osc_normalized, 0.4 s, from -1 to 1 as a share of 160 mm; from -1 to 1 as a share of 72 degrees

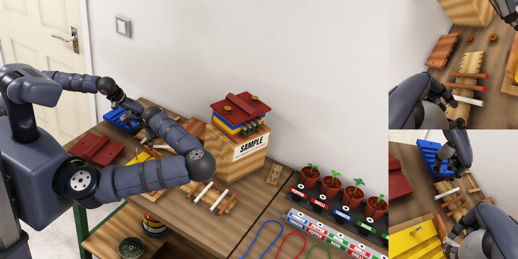R 466 -139 126, -5 -4 -100, 82 56 -6, 1, tips 15 35 125, 16 57 126, 7 45 64, -10 42 58, -22 42 52. L 556 17 92, 0 0 -100, -76 65 0, 9, tips 16 -30 124, 15 -63 125, 6 -44 74, -10 -40 66, -22 -39 60. Base. Camera -501 -908 1153, 68 41 -61, 56 -83 7

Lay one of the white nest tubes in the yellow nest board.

[-0.398, 0.051, 0.035, 0.025, -0.015, 0.466, 1.00, 0.000, 0.000, 0.000, 0.000, 0.000, 0.000, 0.000, 0.000, 0.000, 0.000, 0.000, 0.000, 0.000, 0.000, 0.000, 0.000, 0.000, 0.000, 0.000, 0.000, 0.000, 0.81, 0.000, 0.000, 0.000, 0.000, 0.000, 0.000, 0.000, 0.000, 0.000, 0.000, 0.000, 0.000, 0.000, 0.000, 0.000, 0.000, 0.000, 0.000]
